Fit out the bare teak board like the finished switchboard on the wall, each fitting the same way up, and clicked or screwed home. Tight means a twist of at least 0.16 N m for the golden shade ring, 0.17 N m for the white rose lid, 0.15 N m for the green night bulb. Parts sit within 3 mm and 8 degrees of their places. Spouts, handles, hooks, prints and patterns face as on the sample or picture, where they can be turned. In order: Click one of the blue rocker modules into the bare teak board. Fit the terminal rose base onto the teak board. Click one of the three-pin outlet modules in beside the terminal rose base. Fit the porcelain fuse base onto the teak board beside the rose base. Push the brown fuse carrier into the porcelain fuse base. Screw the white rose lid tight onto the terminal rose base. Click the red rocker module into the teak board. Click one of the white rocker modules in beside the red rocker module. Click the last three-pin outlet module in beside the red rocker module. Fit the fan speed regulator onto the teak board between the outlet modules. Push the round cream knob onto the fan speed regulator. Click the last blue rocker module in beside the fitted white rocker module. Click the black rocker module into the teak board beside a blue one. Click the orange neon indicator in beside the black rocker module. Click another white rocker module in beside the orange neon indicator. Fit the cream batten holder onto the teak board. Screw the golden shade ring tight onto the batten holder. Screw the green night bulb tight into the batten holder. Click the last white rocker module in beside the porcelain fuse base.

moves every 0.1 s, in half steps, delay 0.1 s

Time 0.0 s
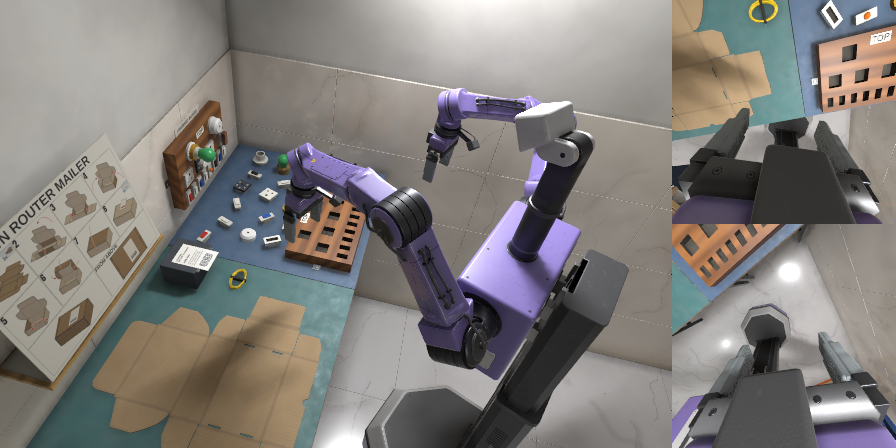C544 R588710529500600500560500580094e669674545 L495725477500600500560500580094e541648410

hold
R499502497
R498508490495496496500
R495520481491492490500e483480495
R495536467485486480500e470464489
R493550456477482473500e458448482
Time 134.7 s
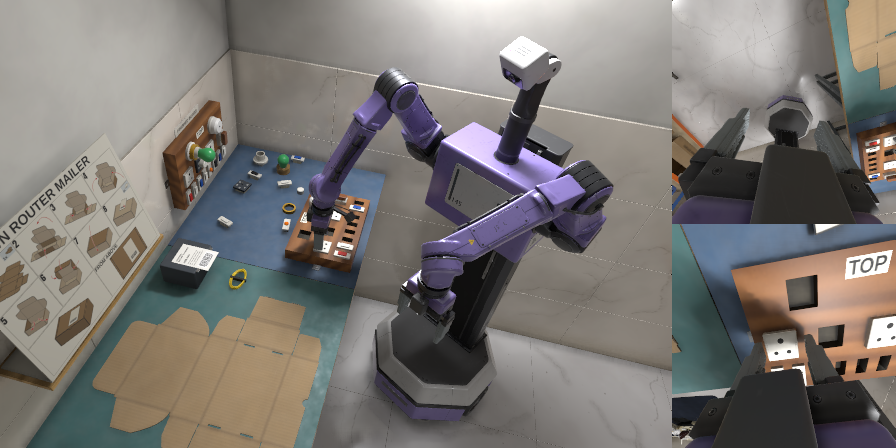C544 R507775516500600500519500598065e549649532 L564725406500600500431500572094e637648440

R410500596500452500500
R405502603500450500500
R407500603500450500500
R405500603502450501500e447530592
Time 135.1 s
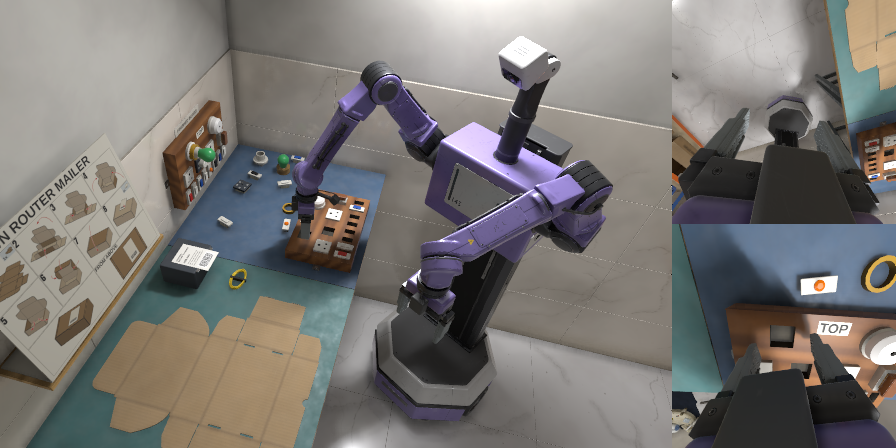C544 R496774528500600499499501600072e540651544 L563725406500600500431500572094e637648440

R405500603502450501500e451534592
R404502604502450501500e456540590
R404502604500450500500
R404500604500450500500
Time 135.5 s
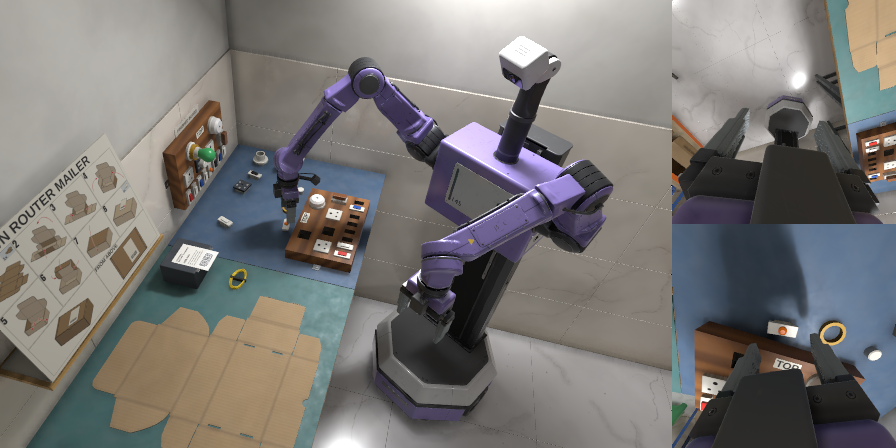C544 R478774546501600500467500594072e532656559 L564725406500600500431500572094e637648440

R405500603499450502500
R405500603501450503500
R404500600501450503500
R404500600502450501500
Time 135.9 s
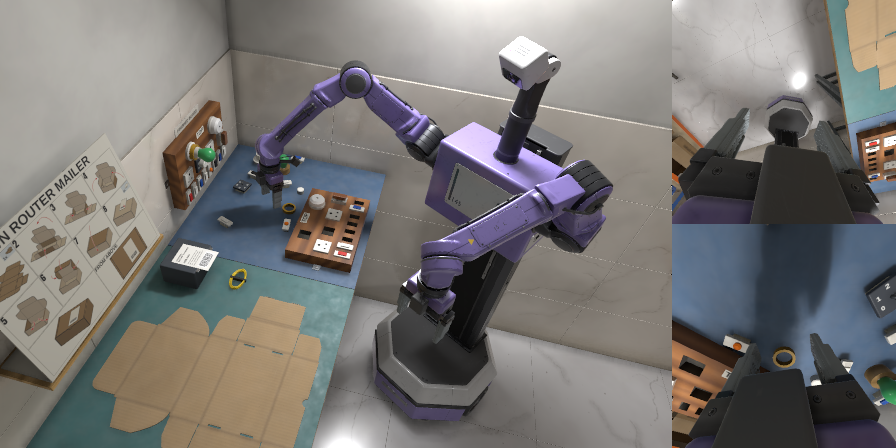C544 R463774563501600499442501582072e526665572 L564725406500600500431500572094e637648440

R402500599502450501500
R404500600501452503500
R410500596499454502500
R419500587499458502500
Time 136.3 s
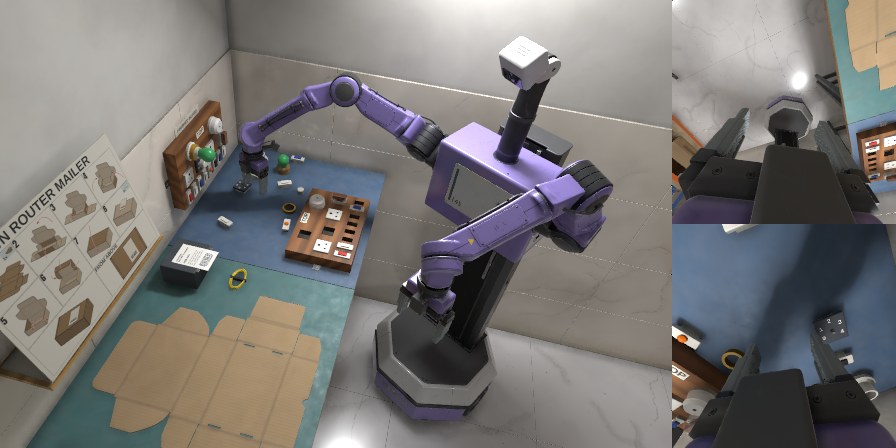C544 R447775579501600500422501562072e520679581 L564725406500600500431500572094e637648440

R441502566499468502500
R460508542501480503500
R480518520
R491526507
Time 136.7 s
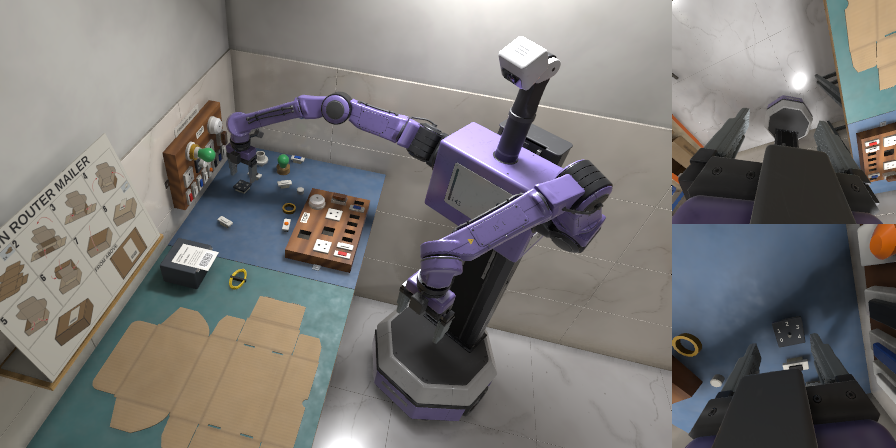C544 R437775590501600500412501547072e516695581 L563725406500600500431500572094e637648440

R497528501
R498522499
R498514499
hold
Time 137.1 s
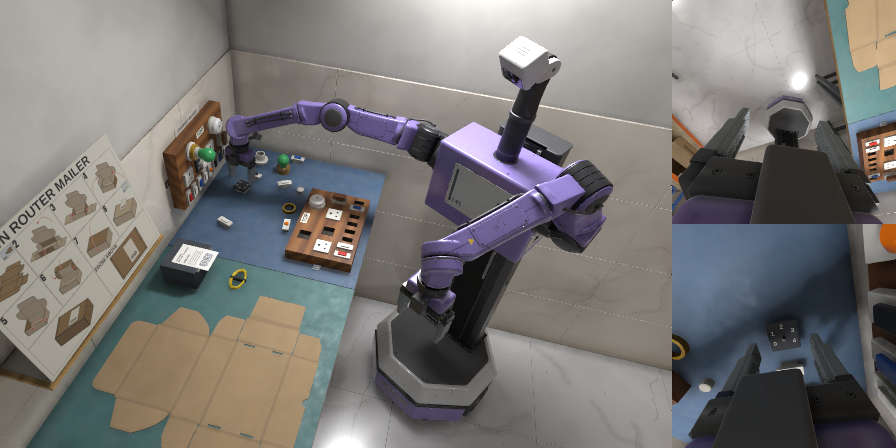C544 R436779592500600500410500544072e515699580 L564725406500600500431500572094e637648440

hold
R501500498
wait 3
R501506498500498500500
R501512498500496500500
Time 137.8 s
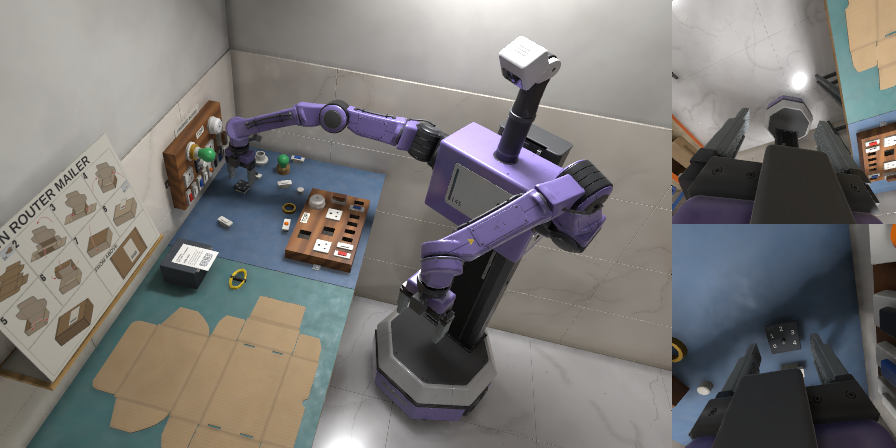C544 R435780592500600500410500544072e515700580 L564725406500600500431500572094e637648440

R501524498
R501532498
R500532500
R500526500
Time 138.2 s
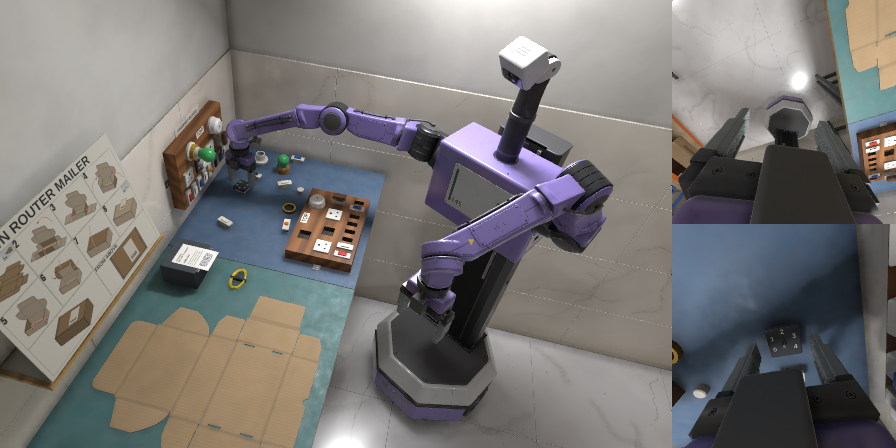C544 R436783592500600500410500543072e514702579 L564725406500600500431500572094e637648440

R500514500
hold
hold
hold
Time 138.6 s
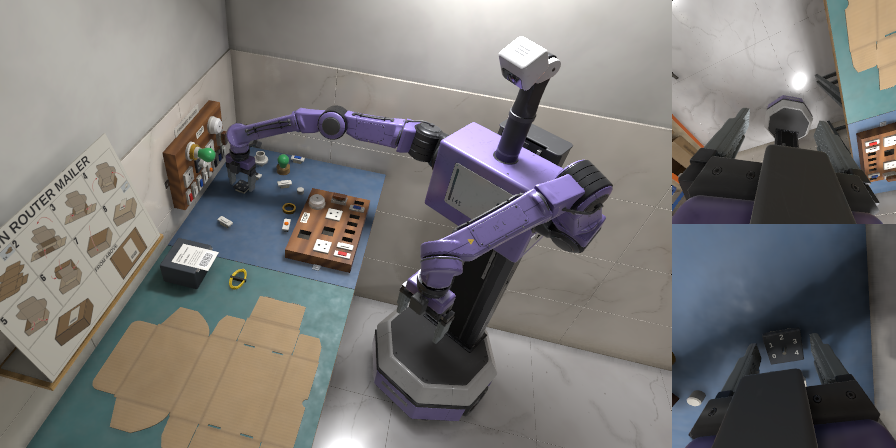C544 R435786591500600500410500543072e514705578 L564725406500600500431500572094e637648440

R500500500500500500460
R500500500500500500460
R500500500500500500460
R500500500500500500490
R500500500500500500490
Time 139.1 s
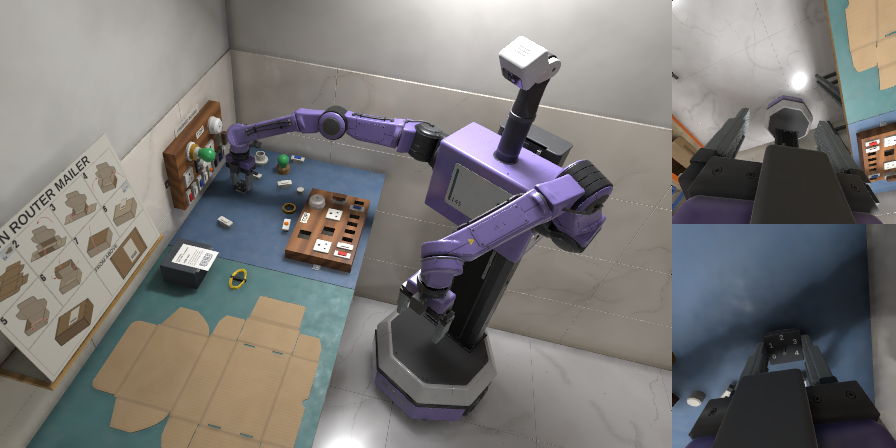C544 R435786591500600500410500543049e514705578 L564725406500600500431500572094e637648440

R500500500500500500490
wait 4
R503486499
R504472495500502500500
R517452486500508500500
R530438476500516500500
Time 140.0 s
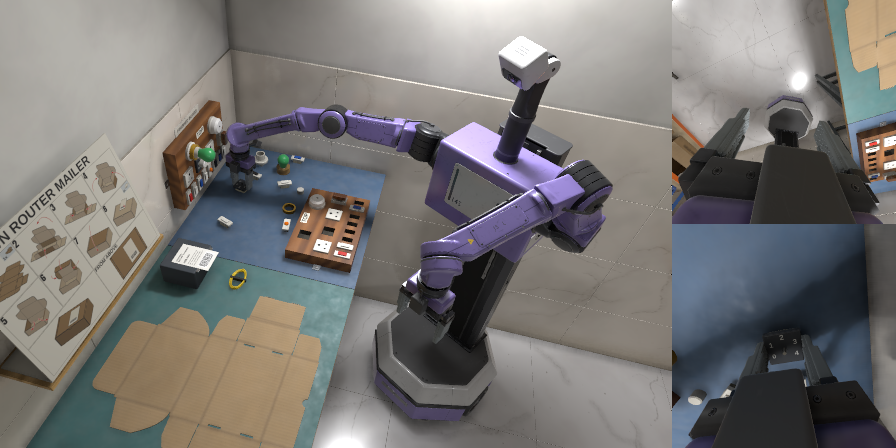C544 R435785591500600500410500543049e514703579 L563725406500600500431500572094e637648440

R548434464500524500500
R571444448498534499500
R587460435499542497500
R599478428499548497500
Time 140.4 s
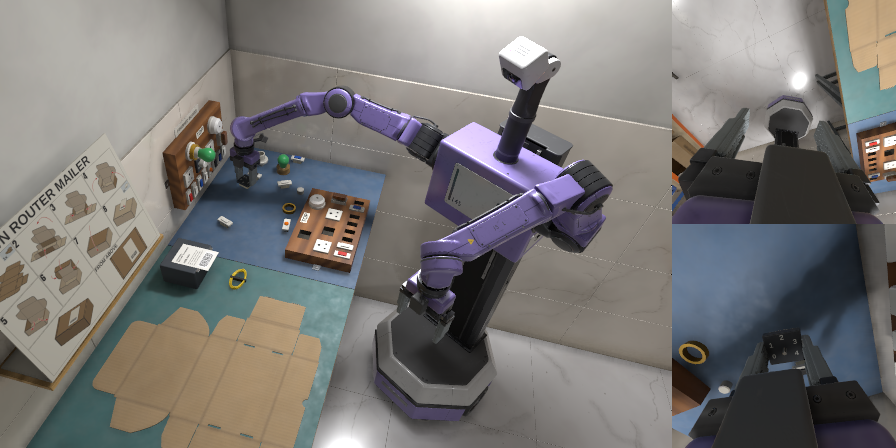C544 R441776586499600500415499553049e518686583 L564725406500600500431500572094e637648440

R604488427501550498500
R606494426501552498500
R606498426500552500500
R604498426500552500500
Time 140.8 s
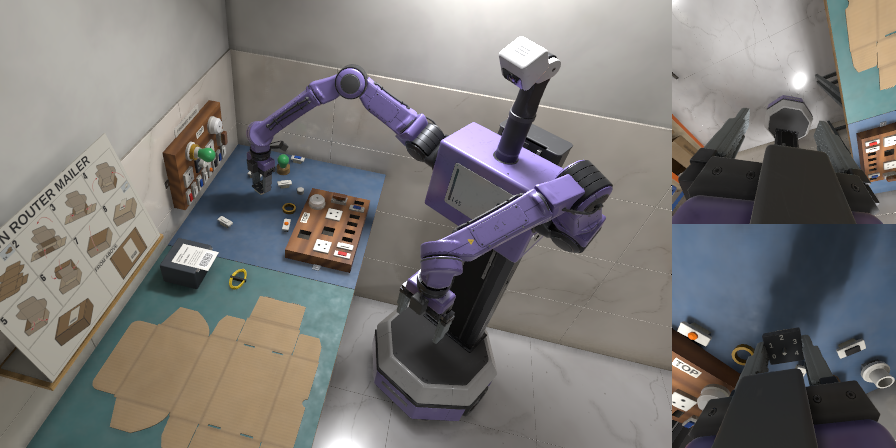C544 R455773576500600500429500571049e525669580 L564725406500600500431500572094e637648440

R605500424498552499500
R603498423499552497500
R603500423499552497500
R602500422501550498500
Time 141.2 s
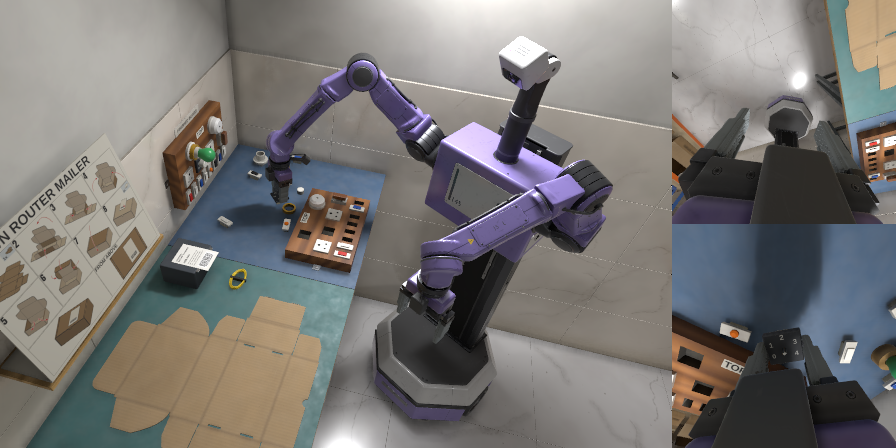C544 R474773563499600500456500590049e532657571 L564725406500600500431500572094e637648440

R603500423501550498500
R603500423500550500500
R603500423498550499500
R603500423498550499500
